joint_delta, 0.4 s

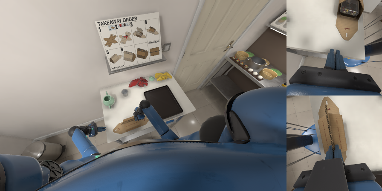R joints -23 -6 105 19 -94 -72, 363 -16 100, -5 34 -94, 99 13 0, 8. L joints 39 0 77 35 -100 57, 361 283 22, 9 -66 -74, -99 -13 0, 7. Torso joints 845. Base. Camera 97 -16 906, 51 -12 -85, -23 -97 0

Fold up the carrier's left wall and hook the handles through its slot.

R499511551503442522498 L500500500500500500501 B500500500
